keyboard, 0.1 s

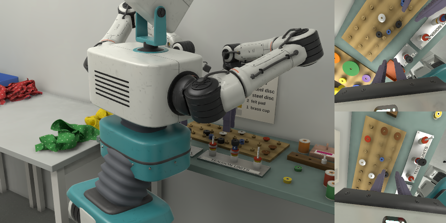R 219 499 1292, 0 100 0, -46 0 -89, 37. L 58 499 1342, 0 100 0, 23 0 -97, 26. Base. Camera 585, 0 33 95, 100 0 0

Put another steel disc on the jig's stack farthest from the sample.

R> a1 f3 w10 q9
